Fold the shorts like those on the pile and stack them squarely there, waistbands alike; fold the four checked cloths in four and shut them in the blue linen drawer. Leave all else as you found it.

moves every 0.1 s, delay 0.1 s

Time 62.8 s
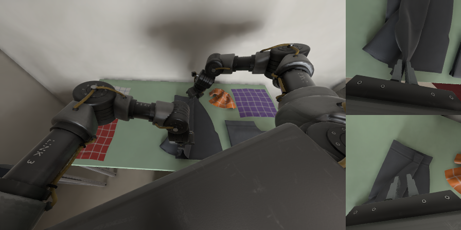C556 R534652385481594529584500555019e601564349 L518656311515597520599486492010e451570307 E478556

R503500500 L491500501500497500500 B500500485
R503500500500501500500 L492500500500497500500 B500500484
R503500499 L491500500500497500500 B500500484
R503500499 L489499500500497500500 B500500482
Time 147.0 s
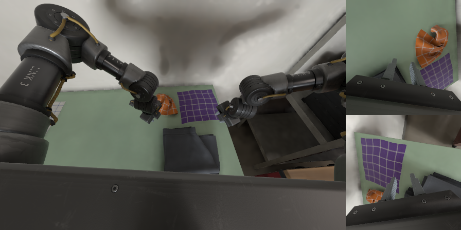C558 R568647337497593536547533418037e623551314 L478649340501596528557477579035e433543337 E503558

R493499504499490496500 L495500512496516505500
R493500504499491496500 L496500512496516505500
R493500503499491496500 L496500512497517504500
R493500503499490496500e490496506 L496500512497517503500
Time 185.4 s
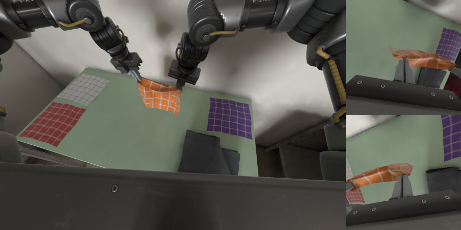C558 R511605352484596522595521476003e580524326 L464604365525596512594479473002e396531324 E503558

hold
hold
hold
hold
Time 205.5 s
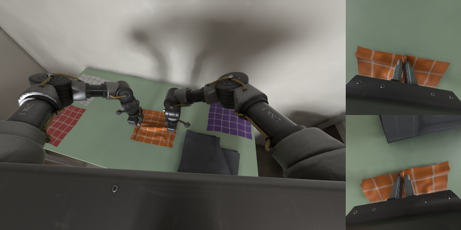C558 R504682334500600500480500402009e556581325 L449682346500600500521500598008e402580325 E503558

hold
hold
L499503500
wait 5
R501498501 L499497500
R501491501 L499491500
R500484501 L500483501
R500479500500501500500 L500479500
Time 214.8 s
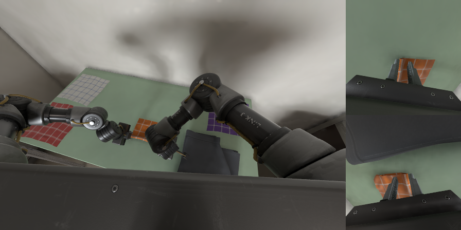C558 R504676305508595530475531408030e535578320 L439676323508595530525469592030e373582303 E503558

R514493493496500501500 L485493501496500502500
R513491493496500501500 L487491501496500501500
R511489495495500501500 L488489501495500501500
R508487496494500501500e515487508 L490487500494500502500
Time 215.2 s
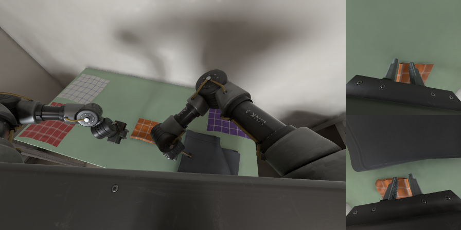C558 R509673302506596526475527407030e540577322 L434673323507596526526473593030e371579302 E503558

R507485498493500501500e518484509 L493485501493500502500
R507483499493500502500e520481510 L495482503493500502500
R506480502493500502500e519475510 L497479505493500502500
R505477503493500502500e517467510 L498477506492500503500
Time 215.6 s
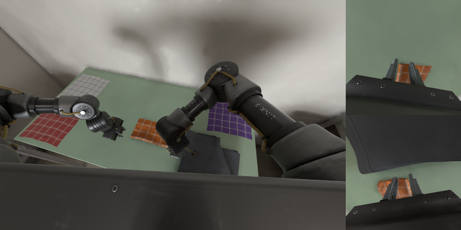C558 R512667301504598517474518405030e548568327 L430667324505598517526482595030e371571305 E503558

R503476504493500502500e518470508 L499477505493500503500
R502483503495500502500e516482505 L499484504495500502500
Re508493502 L500493501
R500499500499500500500
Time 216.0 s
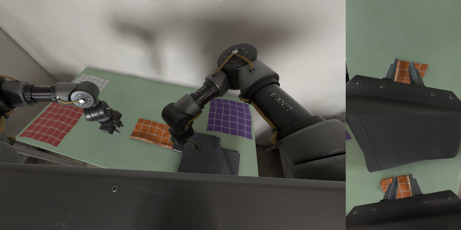C558 R513659303502600510474510404030e553560329 L430659325502600509527490596030e373566309 E503558

hold
hold
hold
R501500500
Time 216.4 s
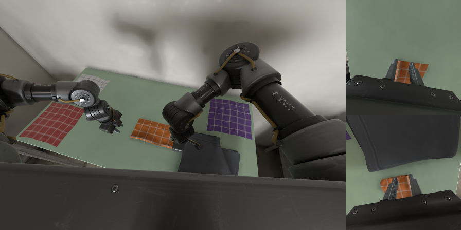C558 R513659303502600509474509404030e554560329 L430659325502600509527491596030e374566309 E503558

R501501500
R501501500
hold
hold
B500500499
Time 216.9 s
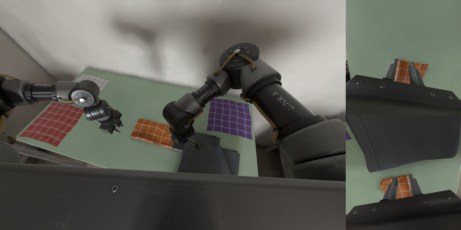C558 R514660303502600509474509404030e554560329 L430659325502600509527491596030e374566309 E503558

B500500492
B500500477
R501500500 B500500461
L503499501 B500500447
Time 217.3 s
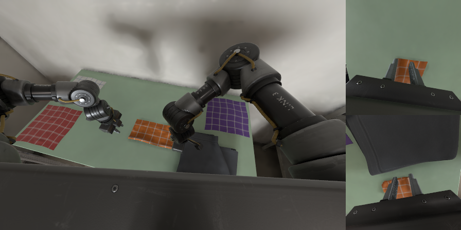C558 R514659303502600509474509404030e553560330 L430659326502600509527491596030e373566307 E503558

R503500501 B500500438
B500500432
L501500500 B500500430
B500500433
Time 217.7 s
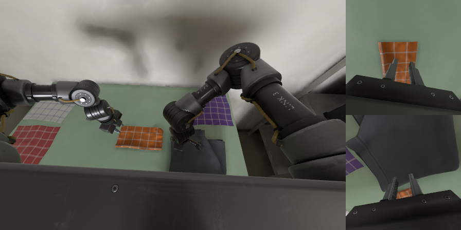C558 R514660303502600509474509404030e551560330 L430659326502600509527491596030e371566306 E503558

B500500439
B500500450
L499500499 B500500464
B500500481
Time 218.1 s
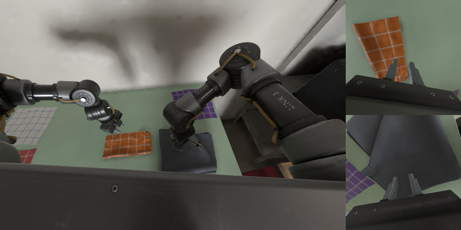C558 R514660303502600509474509404030e552560329 L430659326502600509527491596030e372566308 E503558

R498499499
L498500499
L498500499
hold
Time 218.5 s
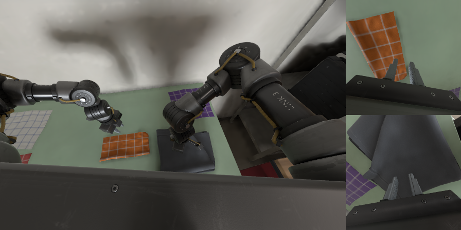C558 R514659303502600509474509404030e554560329 L430659326502600509527491596030e374566309 E503558

hold
hold
hold
hold
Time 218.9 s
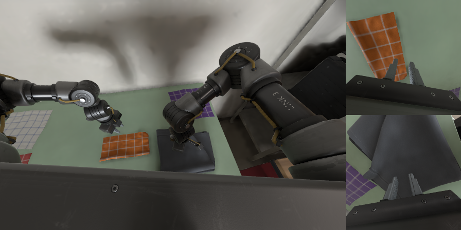C558 R514659303502600509474509404030e554560329 L430659325502600509527491596030e373566309 E503558

R506496510500498500500 L508496507499498499500
R514492520499497500500 L517492515499497498500
R521489529499496500500 L525488523498496497500
R524488533498495501506 L528488526498495497506
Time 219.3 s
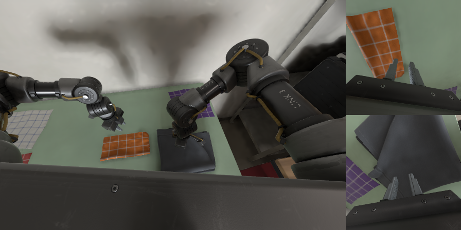C558 R517657308502600508476509403030e559558330 L434657329504600508524491597030e376566311 E503558

R525487537498494501500 L532487528498494497500
R525487540498494500500 L534487528498494496500
R527487543499493500500e537482498 L538487529497493496500
R529489545499493500506e537482496 L540489531497493495506
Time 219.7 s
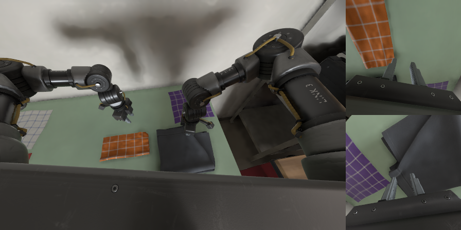C558 R526652322501600506484506401036e574552330 L446652340508600505516494599036e385564319 E503558

R531492548498493501500e534485495 L544492531497493495500
R531495549498492501500 L546495530498493495500
R531495552499492500500 L548495531499492495500
R531499550499492499500 L548499529499492496500
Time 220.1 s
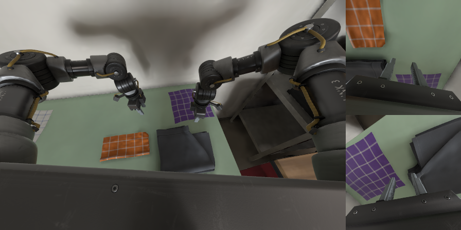C558 R538650341499600503495503400042e588547329 L463650352514599502506497600042e399563327 E503558

R529500549499493500500 L548500528499493496500
R529500549499493500500 L549499527500493495500e544501514
R527500547499493500500 L548500526500493495500
R526499545500493499500 L546499524500494496500
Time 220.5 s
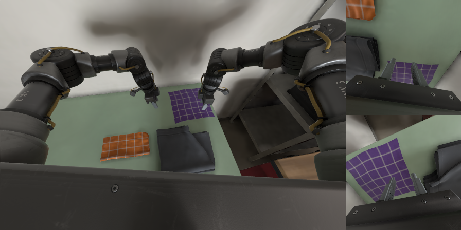C558 R551649363499600501506501400042e591547328 L485649365520598503494499600042e420564334 E503558

R523499542500494499500 L543500520500494496500
R521500538500495499508 L540500518500495497508
R517500534500495500500e483513504 L535500516500495497500
R515499529500496500500e484518503 L530499513500496497500
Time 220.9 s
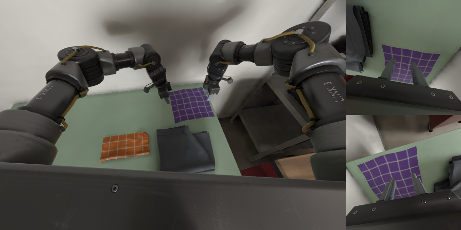C558 R560649379500600500514500401042e585550329 L501649372524597503487500599044e436566336 E503558

R510500518 L518499508
L508500503
hold
R499499499
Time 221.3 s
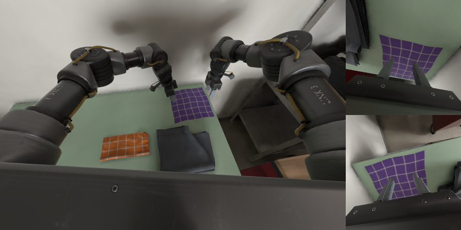C558 R562649383500600500516500401050e582554330 L506649374526597504485500599050e441566336 E503558

hold
hold
L500500500
hold
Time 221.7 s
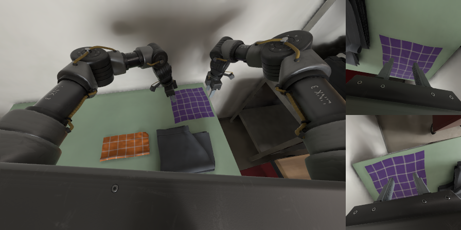C558 R562649383500600500515500401050e582553330 L506649374526597504485500599050e441566336 E503558

hold
hold
hold
R500502500 L500502500
R500509500e500508500 L500508500e500508500
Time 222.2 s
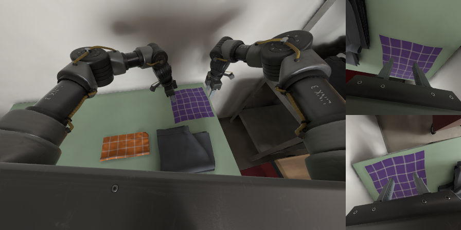C558 R562649383500600500515500401050e582553330 L506649374526597504485500599050e441566336 E503558

R500518500e500517500 L500518500e500517500
R500525500e500525500 L500525500e500525500
R500527500e500527500 L500528501e500527500
R500528500e500527500 L500528500e501527500
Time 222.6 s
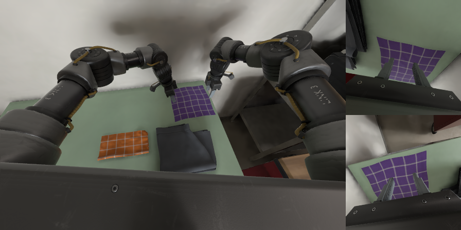C558 R562650383500600500515500401050e582552330 L506650374526597504485500599050e441565336 E503558

R500524500e500525500 L500524499e500525500
R500516500e501518500 L500516499e499519500
R500507499
hold
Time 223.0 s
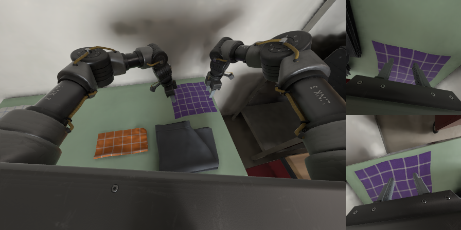C558 R562649383500600500515500401050e582553330 L506650374526597504485500599050e441566336 E503558

hold
hold
hold
hold
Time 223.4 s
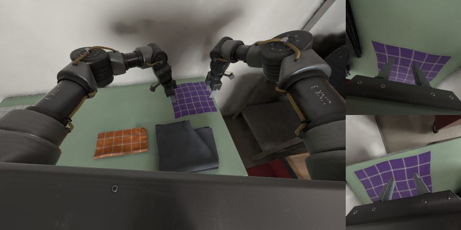C558 R562649383500600500515500401050e582553330 L505649374526597504485500599050e441566336 E503558

B505500500
R500500500 B515500500
B524500499
B523500499
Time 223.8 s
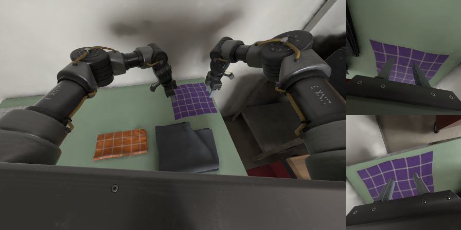C558 R562649384500600501515501401050e582554330 L506649375526597504485499599050e441566337 E503558

B514500500
hold
hold
hold
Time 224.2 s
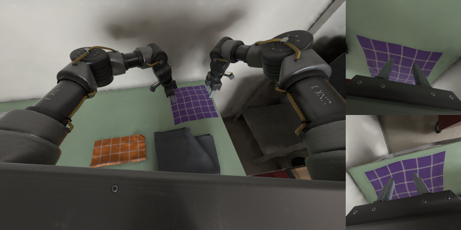C559 R562650381500600499515499401050e582553326 L505650372526597503485501599050e440566333 E503558

hold
hold
hold
hold
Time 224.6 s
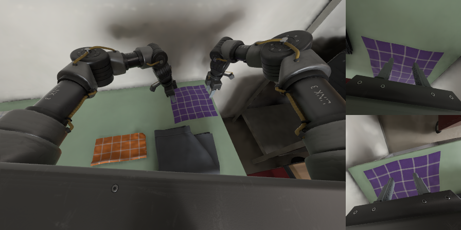C558 R562650383500600500515500401050e582554329 L505650374526597504485500599050e441566336 E503558

L500499499
hold
hold
R501506502 L501506501499500503500
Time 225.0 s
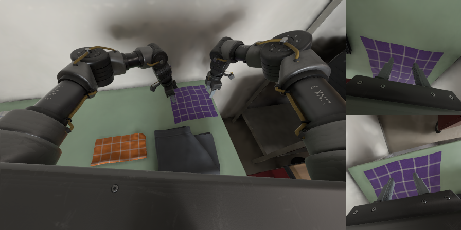C558 R562649384500600500515500401050e582554331 L506649375526597504485500599050e441566337 E503558

R502513503500499500500 L501513501499499506500
R503517503500498500500 L502517500498498509500
R504518503 L502519499498498511500
R503519503500498500500 L502520499498498511500
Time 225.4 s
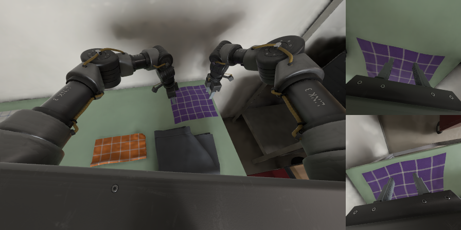C558 R563654384500600500517500401050e581556330 L506654374517598502483501599050e447567336 E503558

R503521503e489523499 L502521499498498511500
R503519503500498500500 L501519500499499510500
R502515503 L501514500499499509500
R502508502 L501507500
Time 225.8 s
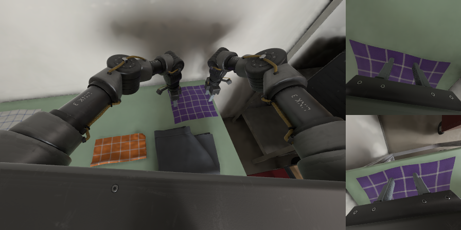C558 R564662385500600500519500402050e576565329 L506662374503600500481501598050e465570332 E503558

hold
hold
hold
hold
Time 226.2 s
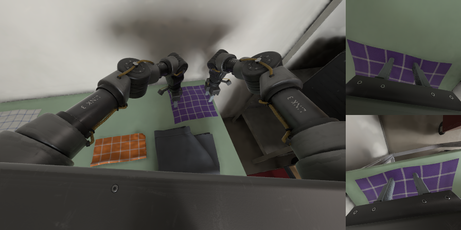C558 R565663386500600500519500402050e575567329 L507663374500600500481500598050e472572330 E503558

hold
hold
R500501500 L500501500
R499503500 L500503500
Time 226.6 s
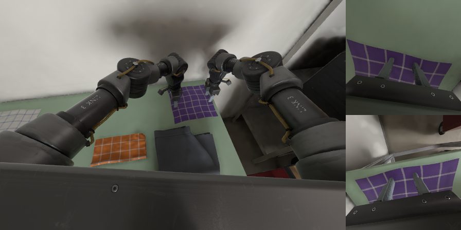C558 R565663386500600500519500402050e575567329 L507663374500600500481500598050e472572330 E503558

R499504500 L500504500
R500504500 L500503500
R500503500 L500503500
R500504499 L500503499
